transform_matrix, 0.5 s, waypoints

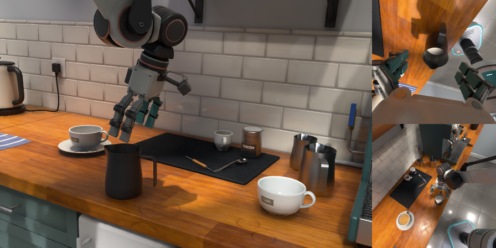R 513 275 155, -25 17 -95, -56 -83 0, 120. Camera 391 -579 391, 27 93 -24, 96 -27 4
matrix: 0.786 -0.564 -0.254 0.513 -0.537 -0.826 0.175 0.275 -0.308 -0.001 -0.951 0.155; gripper: 0.120

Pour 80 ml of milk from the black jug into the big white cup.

matrix: 0.786 -0.564 -0.254 0.515 -0.537 -0.826 0.174 0.270 -0.308 -0.001 -0.951 0.130
